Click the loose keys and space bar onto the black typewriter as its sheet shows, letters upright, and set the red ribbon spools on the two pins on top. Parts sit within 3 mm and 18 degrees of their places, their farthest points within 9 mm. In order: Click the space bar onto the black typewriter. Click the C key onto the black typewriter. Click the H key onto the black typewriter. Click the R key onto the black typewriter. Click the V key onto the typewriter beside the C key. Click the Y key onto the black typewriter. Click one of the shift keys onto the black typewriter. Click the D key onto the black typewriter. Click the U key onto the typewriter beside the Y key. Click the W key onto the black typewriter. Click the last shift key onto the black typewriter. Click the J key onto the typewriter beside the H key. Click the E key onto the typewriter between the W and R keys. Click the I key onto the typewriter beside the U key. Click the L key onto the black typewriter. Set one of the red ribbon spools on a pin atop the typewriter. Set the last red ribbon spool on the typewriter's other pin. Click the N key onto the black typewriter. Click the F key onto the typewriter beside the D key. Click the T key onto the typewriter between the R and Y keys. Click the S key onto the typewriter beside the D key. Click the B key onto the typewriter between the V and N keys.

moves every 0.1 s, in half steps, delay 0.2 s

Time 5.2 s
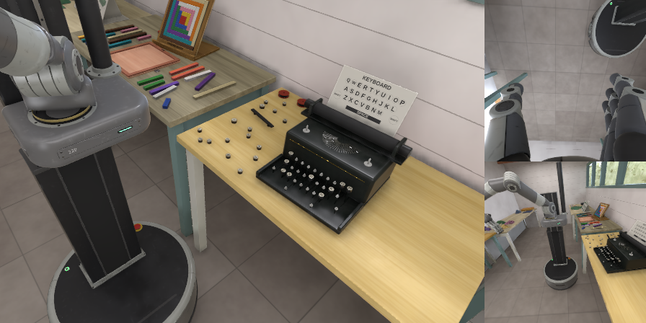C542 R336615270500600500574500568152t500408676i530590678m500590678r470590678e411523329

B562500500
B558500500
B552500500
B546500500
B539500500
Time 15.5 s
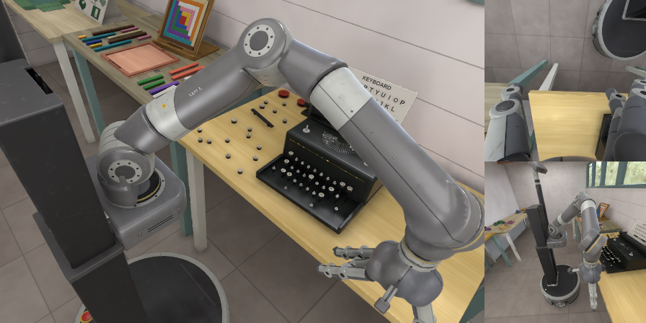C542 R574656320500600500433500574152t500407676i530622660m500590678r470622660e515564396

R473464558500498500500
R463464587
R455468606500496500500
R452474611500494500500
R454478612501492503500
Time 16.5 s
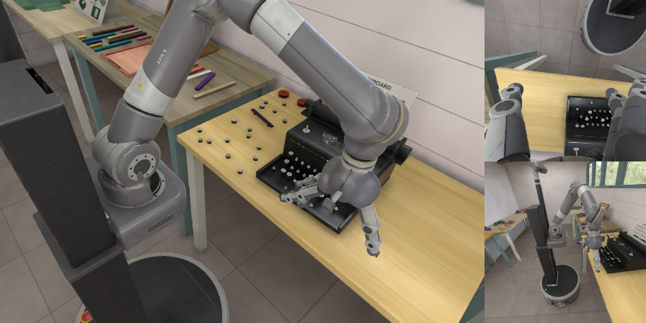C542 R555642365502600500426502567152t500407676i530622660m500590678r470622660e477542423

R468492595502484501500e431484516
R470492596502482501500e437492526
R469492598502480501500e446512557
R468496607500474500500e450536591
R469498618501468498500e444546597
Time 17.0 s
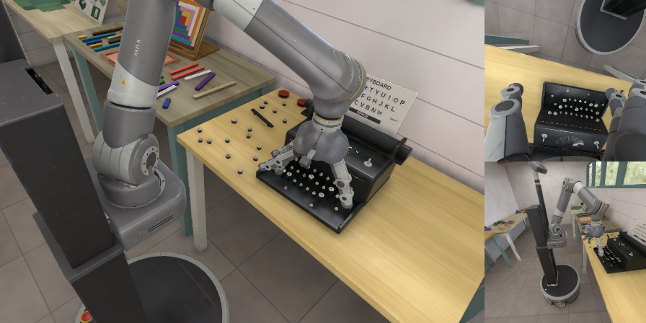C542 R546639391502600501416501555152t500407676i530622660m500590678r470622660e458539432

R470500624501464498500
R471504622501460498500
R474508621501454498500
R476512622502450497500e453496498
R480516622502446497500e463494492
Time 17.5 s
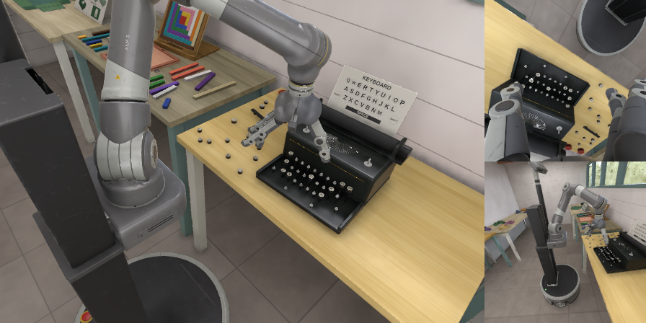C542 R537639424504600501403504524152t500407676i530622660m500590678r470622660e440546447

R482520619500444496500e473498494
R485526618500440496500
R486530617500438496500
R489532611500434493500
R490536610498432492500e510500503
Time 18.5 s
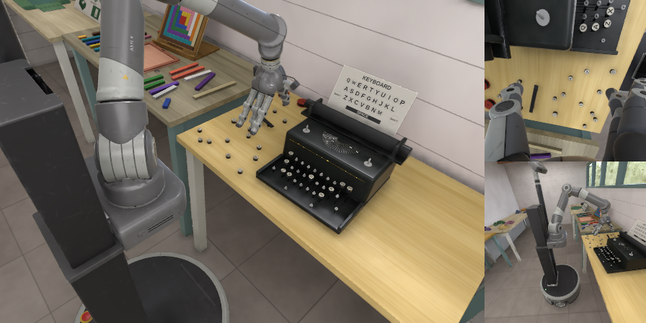C542 R530655485510599505439510421152t500407676i530622660m500590678r470622660e437549450

R499554598494426490500
R502558596494426490500
R504558593494428490500
R501554582494436490500
R502552568494446490500
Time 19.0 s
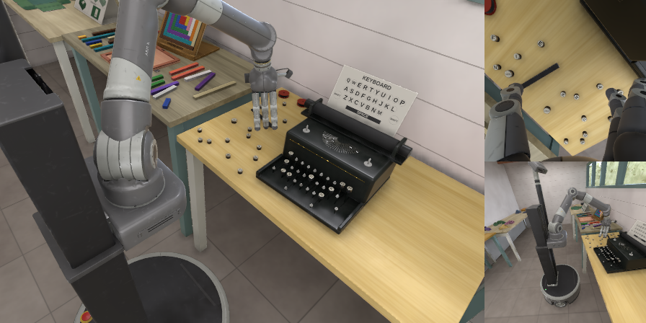C542 R529670514515599507506506400152t500407676i530622660m500590678r470622660e444558460

R505544551498458492500
R505534535499472495500
R506522517499484497500
R500516507501492498500
R502506501
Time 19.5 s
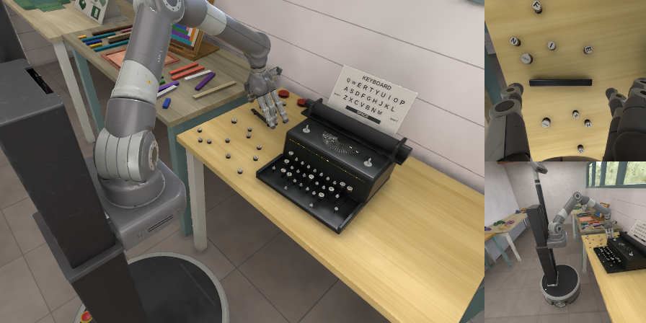C542 R529683532518598509552499415152t500407676i530622660m500590678r470622660e450569469

R503502499
hold
hold
hold
R500506500
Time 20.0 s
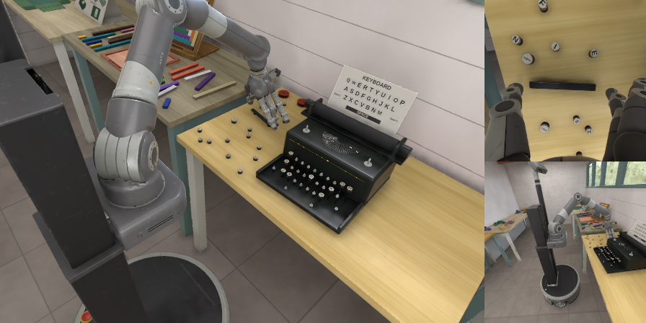C542 R529685532518598511554499416152t500407676i530622660m500590678r470622660e450569469

R501514503
R501518503
R501518503497500501500
R501516503
R499512502500500500500
R500508500
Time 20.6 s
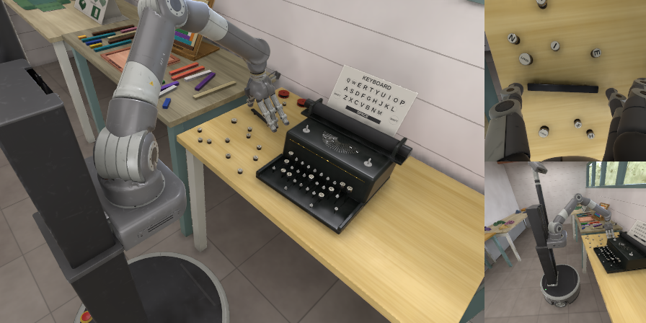C542 R529688533518598510554498416152t500407676i530622660m500590678r470622660e451572470

R501504498
hold
hold
hold
hold
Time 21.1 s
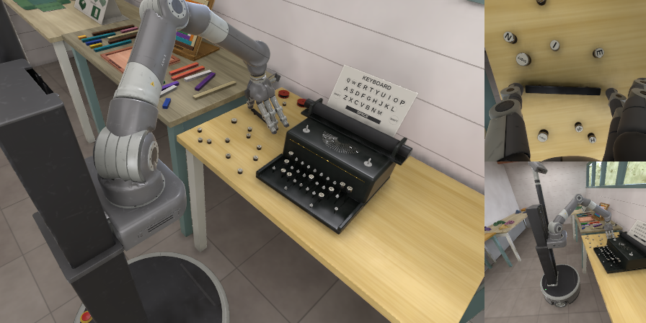C542 R529690533518598510554498416152t500407676i530622660m500590678r470622660e452573471

R500502500
hold
R500504500
R500504500
R500504500
R500504500
R500504500
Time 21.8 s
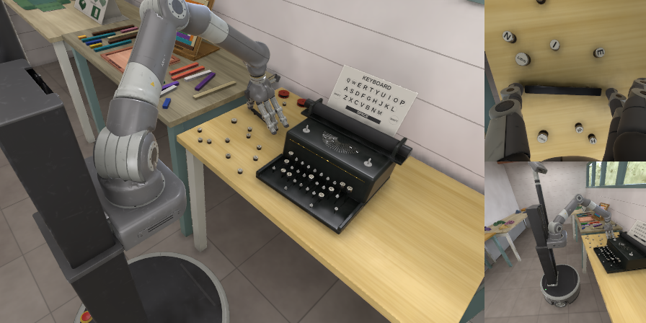C542 R529691533518598510554498416152t500407676i530622660m500590678r470622660e452573471

R500504500
R500504500
R498506499
R498506499
R500508500
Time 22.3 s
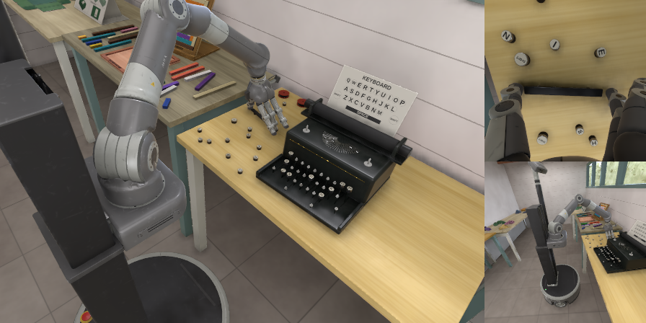C542 R529692533518598510554499416152t500407676i530622660m500590678r470622660e452574471

R500510500
R500500500500500500500
hold
hold
hold
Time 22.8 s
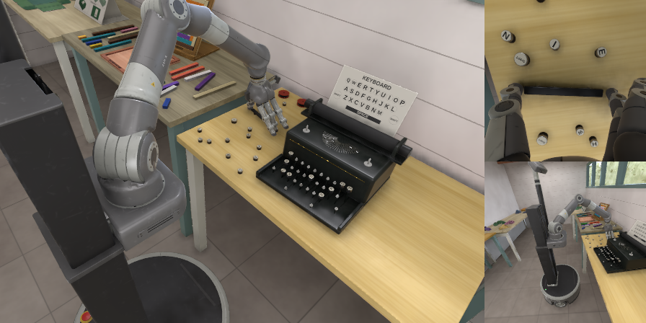C542 R529692533518598511554500416152t500407676i530622660m500591678r470622660e452573471

R500502500498500499500
hold
R498500499
R497500501498498499500t500501500
R499498502497498498500t500501501
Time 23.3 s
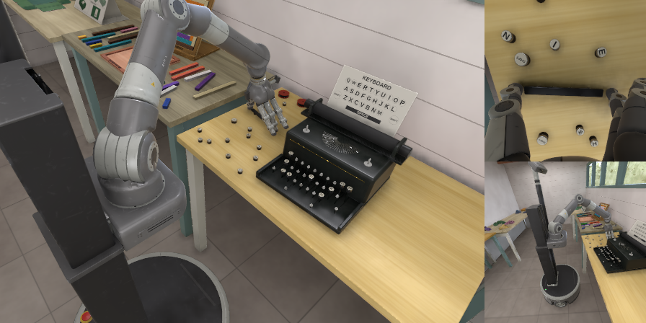C542 R529692533518598511554499416152t500407676i530622660m500591678r470622660e452573471

hold
hold
Rt500502500i500503497m500499500r500503497
R500502500t500505500m500495500
Rm500495500
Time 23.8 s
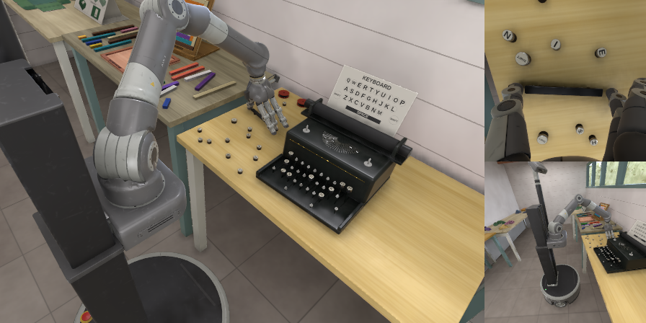C542 R529692533518598510555498416152t500407676i530622660m500591678r470622660e452574471

Rt500505500m500495500
Rt500505500m500496500
Rt500506501m500496500
Rt500506501m500496500
Rt500503501m500498500
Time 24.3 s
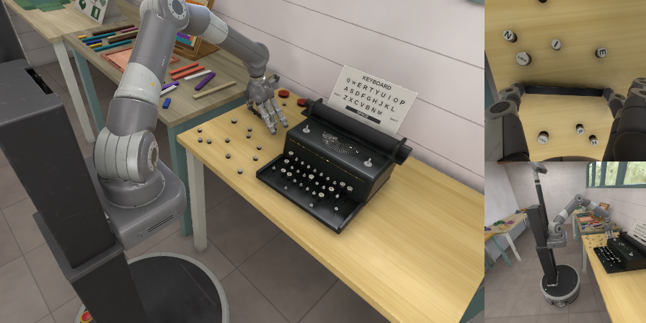C542 R529692533518598510555498416150t500411675i530621660m500583678r470621660e452574471

Rt500505502i500502498m500493502r500502498
Rt500509503i500498502m500488503r500498502
Rt500510504i500494505m500487504r500494505
Rt500512504i500492506m500487503r500492506
Rt500511503i500492506r500492506
Ri500494504r500494504
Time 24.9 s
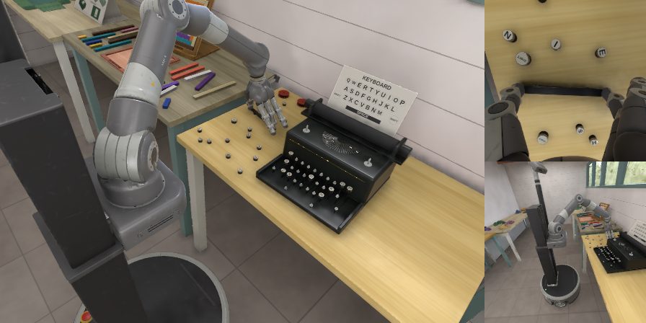C542 R529692533518598510555498416145t500412676i530617664m500580679r470617664e452574471

Ri500494504r500494504
hold
R498494496i500495503r500495503
R494484490
R484472472498498499500
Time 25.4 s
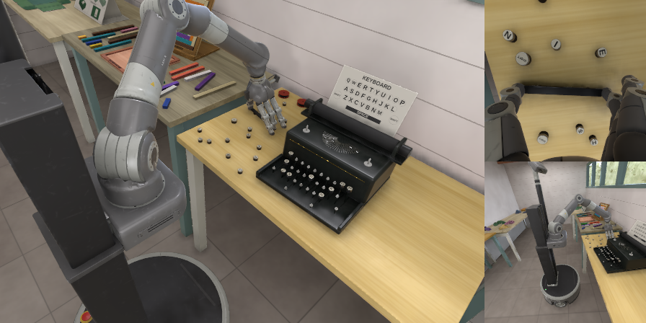C542 R529692533518598510555498416145t500412675i530607671m500581679r470607671e452574471

R469464445500496500500i500497502r500497502
R457464418500496500500
R451470400500496500500
R451478393497496501500
R455482386497496501500i500501499r500501499
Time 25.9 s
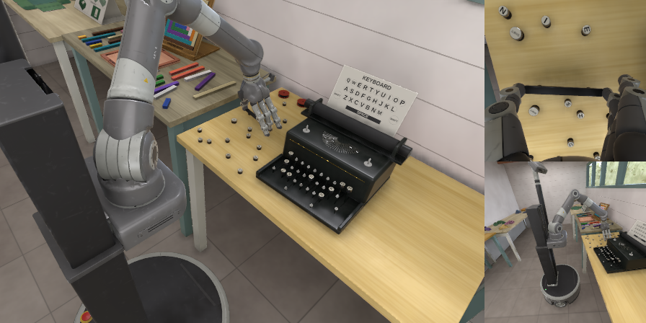C542 R520683516519598511557498418145t500413675i530603673m500581679r470603673e444557459

R461484383499494502500
R470486381499494502500i500500499r500500499
R484488380497494501500i500498501r500498501
R496490380497494501500i500496502r500496502
R513490378497494501500i500495502r500495502
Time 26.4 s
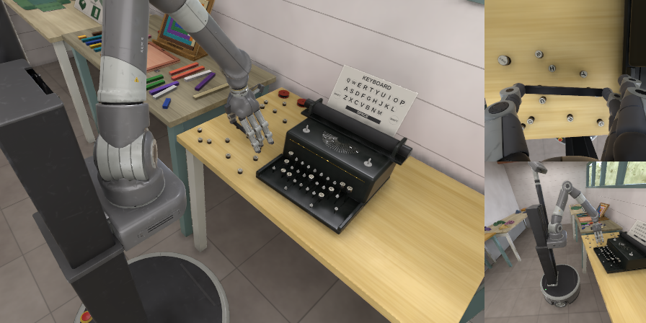C542 R511679487518598512561498421145t500413676i530602673m500581679r470602673e442542441

R528490380497494501500
R545492385498494499500i500497501r500497501
R558494392500494500500i500497501r500497501
R570494399499494502500
R576494408497494501500e537504492
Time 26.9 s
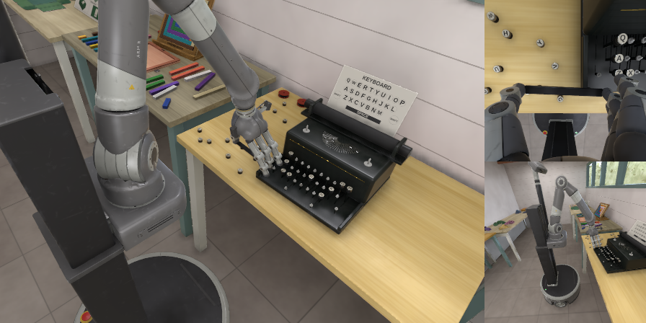C542 R517676454517598513566498425145t500413676i530597675m500581679r470597675e448533419

R579496416498496499500e542508503
R583498421498496499500
R583500424498496499500
R575504435498496499500
R561508450
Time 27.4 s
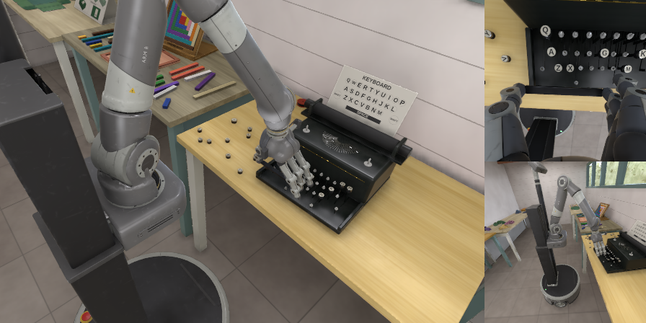C542 R541675428516598513570498429145t500413676i530595676m500581678r470595676e464534416

R546512464500498500500
R531514479
R515512490
R504506498499500497500
R501502498
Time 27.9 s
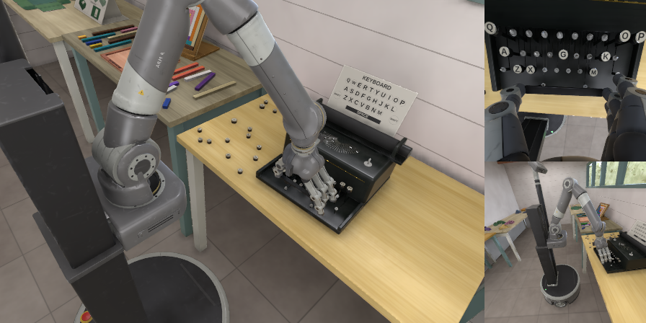C542 R552678419515598514572499430145t500413676i530595676m500581678r470595676e475538417

hold
hold
hold
hold
R498504499
R497510501502500501500
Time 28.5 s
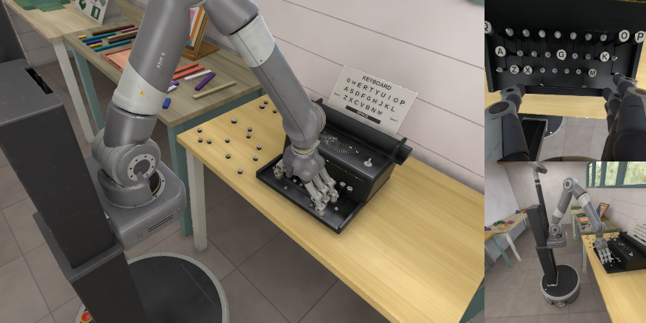C542 R553679419516598513572498430145t500413676i530595676m500581678r470595676e475538417

R497512501
R498512499502498501500
R500510500
R500508500
R500508500
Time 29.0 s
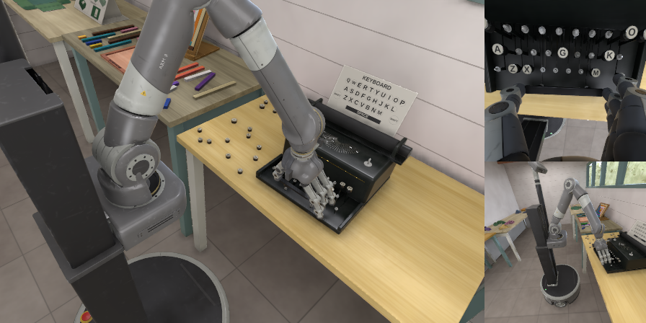C542 R552682419515598514572499431145t500413676i530595676m500581678r470595676e477539417

R500508500
hold
hold
hold
hold
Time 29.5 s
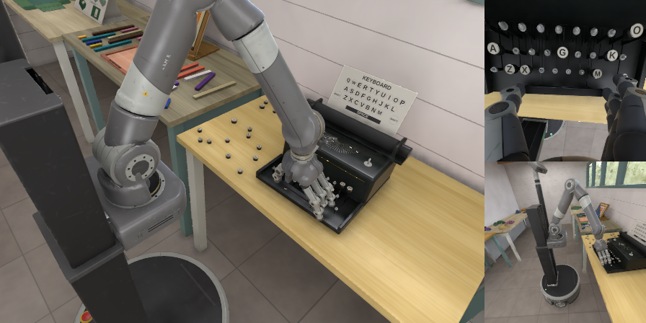C542 R552683419515598514572499431145t500413676i530595676m500581678r470595676e478540417

R500502500t500504502m500493502
Rt500501500m500500501
R500500500t500499500m500502500
R500496500497500501500t500498500m500503500
R500490500492500507500t500496500m500503500
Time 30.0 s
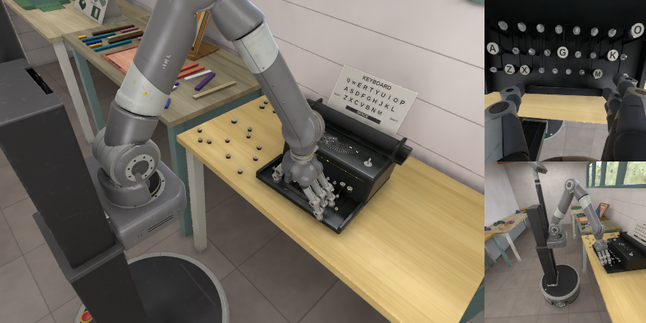C542 R552683419515598515572499431148t500412675i530595676m500583679r470595676e478540417

R500486504487500515500t500496501i500509496m500506500r500509496
R501486505482500520500i500519490r500519490
R502488504480500519500i500520488m500503500r500520488
R503494502488500514500t500501500i500516489r500516489
Ri500513490r500512490
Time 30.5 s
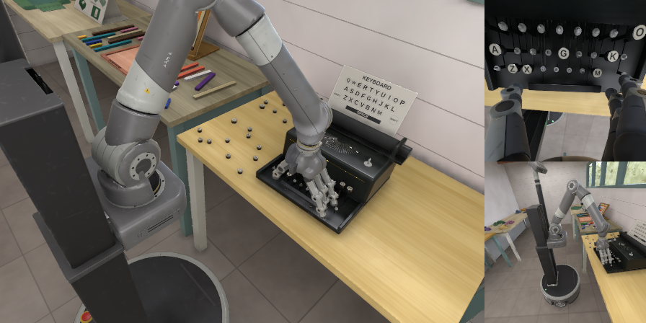C542 R552680419503600502572499431152t500407676i530610668m500590678r470611668e478544427

R501500498i500509493r500509493
Ri500506495r500506495
Rt500504500m500496500
Rt500512500m500488500r500501499
R500498500t500512500
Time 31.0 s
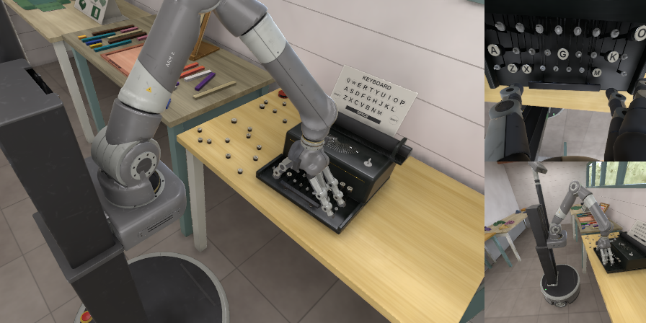C542 R552680419500600500572500431152t500408676i530624658m500590678r470624658e479545428

Rt500510499m500490499
Rt500508499m500490499
R500502500t500507500m500489500
Rt500506500m500495500
R500502500t500507500m500496500
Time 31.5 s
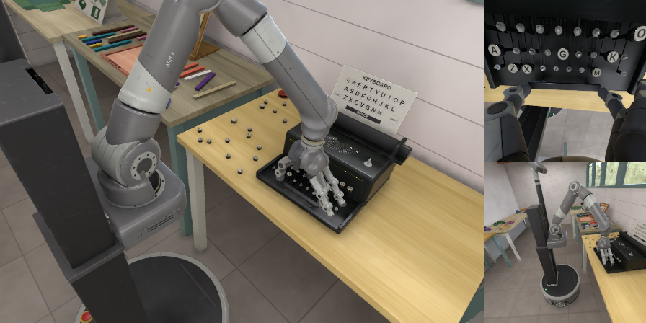C542 R552680419500600500572500431123t500424676i530624657m500570678r470624657e479545428

R500502500t500505502i500498502m500484501r500498502
R500506500t500498500i500501500m500498500r500501500
R500508500t500501500
R497512501500500500500t500502499
R497514501t500503499m500505500
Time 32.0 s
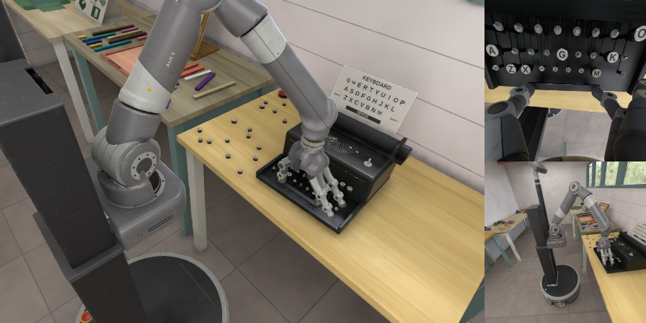C542 R552680419501600500572499431111t500429677i530625657m500563678r470625657e479545429

R500516500t500503499m500505500r500502498
R500518500m500505500
R501518498m500505500
R501516498t500502500
R501510498m500506501
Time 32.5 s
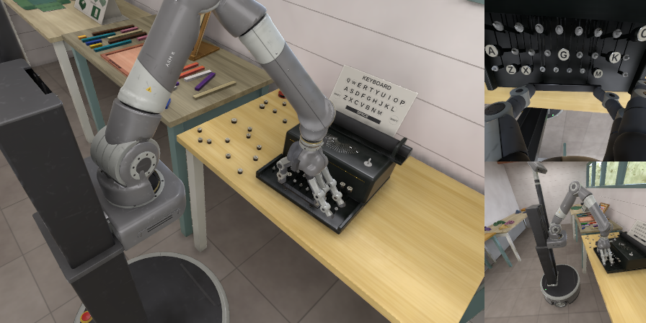C542 R552681420502600499572498431111t500431675i530624658m500565677r470623658e479545429

R501504498
R501498498m500506501
R502494497m500506500
Rm500502500
Rt500500501m500498500
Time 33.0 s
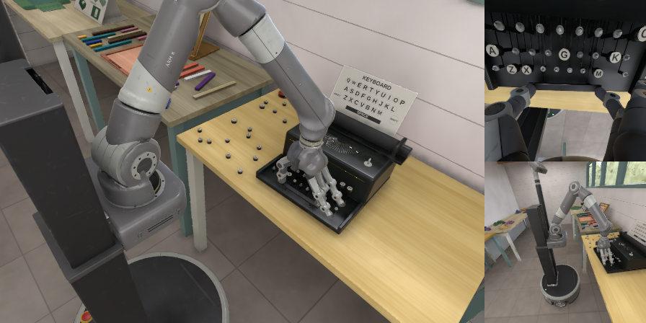C542 R552681419501600499572499431115t500432675i530624658m500570678r470623658e479545429

Rt500499501m500496500
hold
R499498502t500503500m500497500r500502498
R496486500500498500500t500511500m500490500
R489472498500492500500m500488500
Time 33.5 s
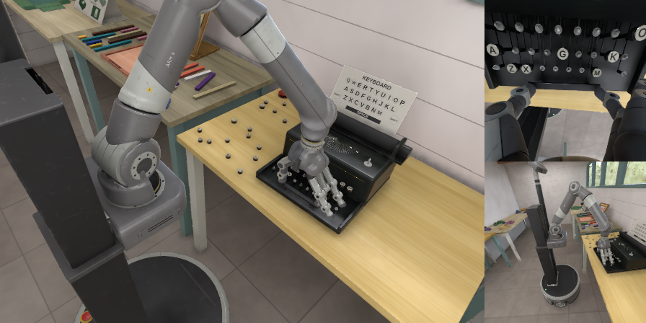C542 R552680419500600500572500431113t500431676i530624658m500567678r470623658e479545428

R466460499500474500500m500488500r500502498
R444452497500454500500t500505500m500488500
R424456500500436500500t500504500m500488497
R414464506502424501500t500506500m500488492
R414474513502418501500t500508500m500488486
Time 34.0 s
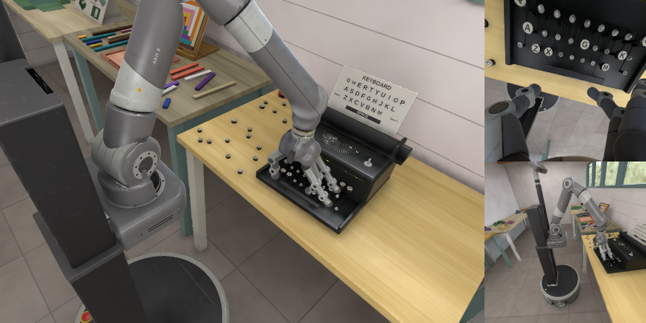C542 R540670419501600500591499459083t500442676i530624658m500549678r470622660e466535416

R418484522500414500500t500509498m500488485
R425496533500412500500t500511491m500489490
R436506544500412500500t500512486m500496495
R445520556501416498500t500512484m500497499
R451532564501418498500t500511489m500497500
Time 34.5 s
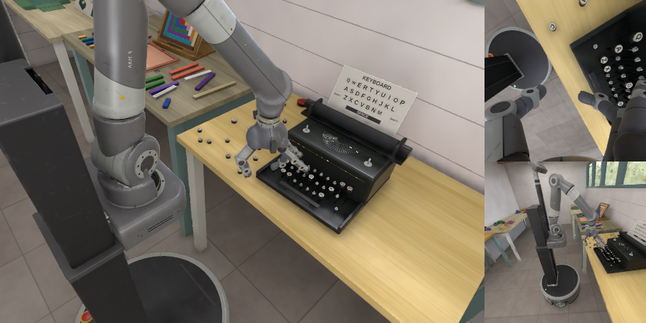C542 R521666425502600502595498531053t500455672i530624658m500531661r470622660e453529401

R459544571501420498500t500508494
R469554574503426499500t500505499m500499500
R476558569503438499500t500500504i500499501m500489496r500501499
R483556557501452498500t500493504i500501499m500499500r500503497
R489548540501468498500t500501500i500501499e523520552
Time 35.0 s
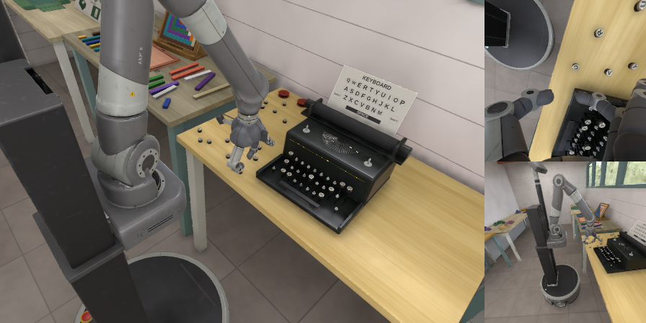C542 R509677444501600504547496588036t500469657i530624658m500528660r470622660e454530408

R495540525503480499500t500503498r500505496e519518539
R497526512503490499500e515512522
R500514504r500503497
hold
hold
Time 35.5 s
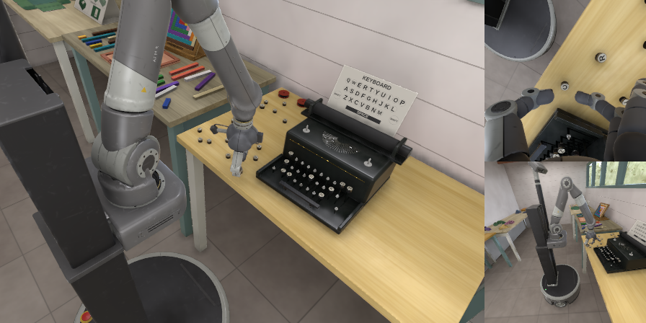C542 R507688452501600504524495597035t500469658i530623658m500527660r470625657e461536422

hold
hold
hold
R502508501t500505500m500495500
R502516501
R502522501502498501500m500495500
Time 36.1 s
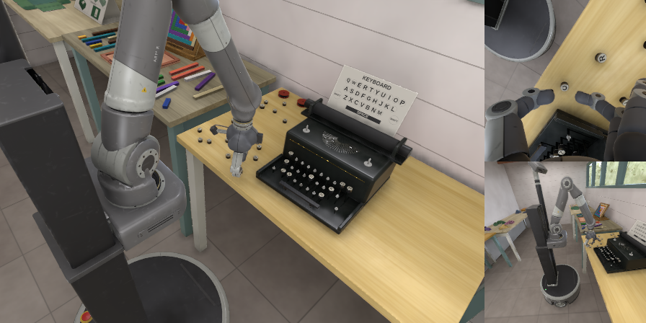C542 R507689452501600505525495597033t500470658i530623658m500526660r470625657e461536422

R502522501t500503500m500495500
R500516500t500503500m500495500
R499510502t500503500m500495500
Rt500504500m500495500
R500502500t500504500m500495500
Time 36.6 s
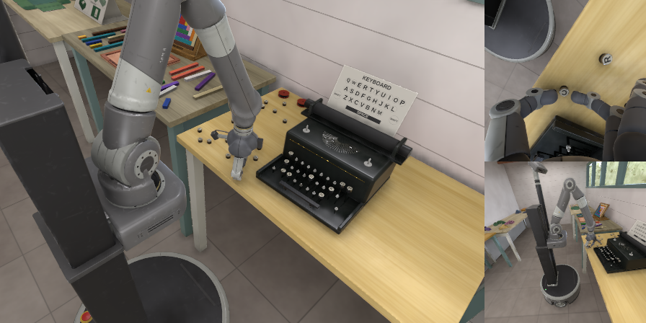C542 R507694453501600505524495597019t500476658i530623658m500518660r470625657e465538425

Rt500504499m500495500
Rt500505499m500495500
Rt500505499m500495500
Rt500500499i500501499m500498499r500499501
Ri500499501m500498498r500496504
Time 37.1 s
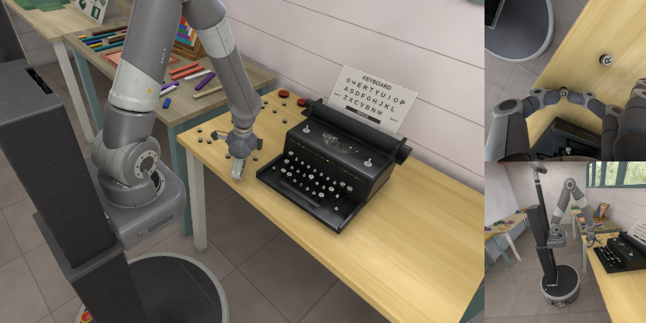C542 R507694453501600506524494597010t500480659i530623658m500513661r470625657e465538425

Ri500498502r500494505
R501498498i500498502
R502488497t500502499i500498502m500498499
R503474490500496500500t500502500r500497502
R512458472500486500500i500499501r500497502
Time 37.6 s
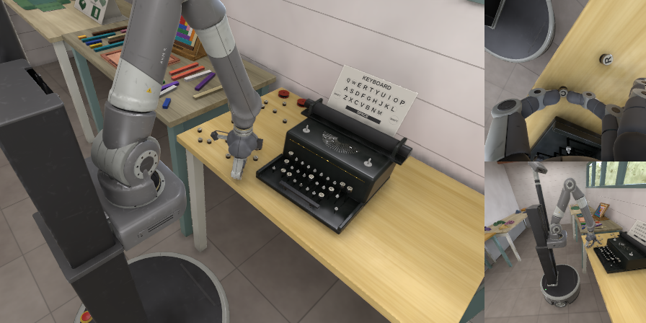C542 R507693452501600506524494597010t500479658i530621660m500512660r470619662e465538424

R523448449498474499500
R537452429498462499500
R551460421499452502500r500499501
R565472427499444502500
R577484443498438499500
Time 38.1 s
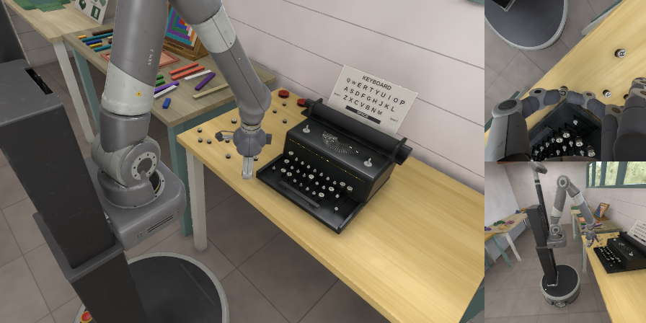C542 R515681437500600506495494600009t500480658i530620661m500512660r470616664e461532410

R590494469498438499500
R597498492497440501500
R594500506500448500500
R581502517500458500500e554528522
R561502519501470498500e541524521
